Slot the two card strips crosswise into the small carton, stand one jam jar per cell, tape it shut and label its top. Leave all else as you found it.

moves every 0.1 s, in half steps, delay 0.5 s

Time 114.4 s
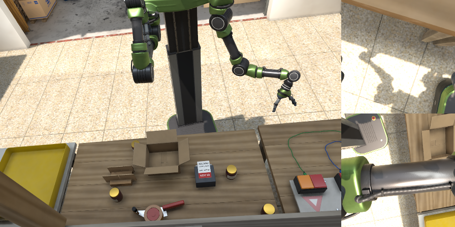C550 R444688545508599491496492400126t500425646i512574647m488574647e437707492 L655846534517596477404511476126t500575645i512426647m488426647e585793589

hold
hold
hold
R500502496510500499500t500505500i500495500m500495500 L488492485496502498500t500495500i500505500m500505500
R503508488524500500500t500512500i500488500m500488500 L477488468494504497500t500488500i500512500m500512500
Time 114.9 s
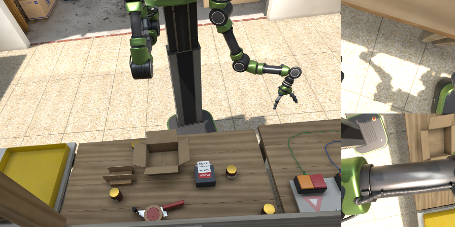C550 R444683545508599491496492400126t500425646i512574647m488574647e437702492 L655840534517596477404511476126t500575645i512426647m488426647e585786589

R506514475544500500500 L461484450490506497500t500488500i500512500m500512500
R509518467563502504500t500511499i500490499m500490499 L452482438487508495500t500489500i500511500m500511500
R510522461575502509500t500511499i500489499m500489499 L443480435485508495500t500489500i500511500m500511500
R510524463584504514500t500511500i500489500m500489500 L441478435485510495500t500489500i500511500m500511500
R507524467585504524500t500512500i500488500m500488500 L438478438486510497500t500489500i500511500m500511500
R501522472584506534500t500513500i500487500m500487500 L436476442486510497500t500489500i500511500m500511500
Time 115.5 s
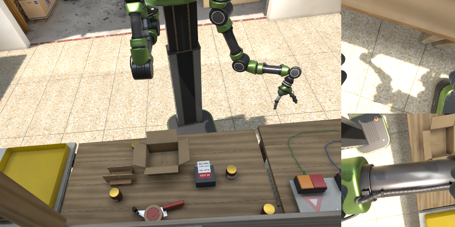C550 R445683544508600496496496400120t500430646i512568647m488568647e438704492 L654840533517595475403511477121t500570646i512432647m488432647e584786588

R495516474577504545500t500512500i500488500m500488500 L434474444486510499500t500489500i500511500m500511500
R488512475572502555500t500512500i500488500m500488500 L431474449486510499500t500489500i500511500m500511500
R484500475568498562500t500512500i500488500m500488500 L429472449486512499500t500489500i500512500m500512500
R482490476567492566500t500512500i500488500m500488500 L425474451486512499500t500488500i500512500m500512500
R481476474567486566500t500512500i500488500m500488500 L423474453486512501500t500488500i500512500m500512500
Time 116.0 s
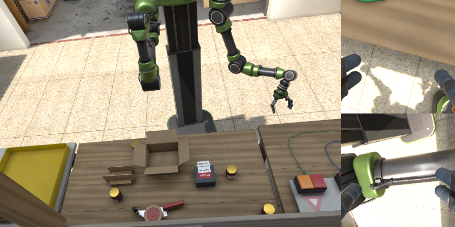C550 R447687538502590544492544410086t500448645i512551647m488551647e444731497 L644836519518592466403512481086t500552646i512449647m488449647e578788588

R485466467567482566500t500505500i500496500m500496500 L424474459486512501500t500488500i500512500m500512500
R488456459566478562500t500508498i500494499m500494499 L422472463486512503500t500493498i500506499m500506499
R493450446568474558500t500503500i500497500m500497500 L422470465488512503500t500497500i500503500m500503500
R498448434570470555500t500504500i500495500m500495500 L418470468488514503500t500493498i500505499m500505499
R500450420572466553500t500504499i500496499m500496499 L417472472488514503500t500485495i500512497m500512497
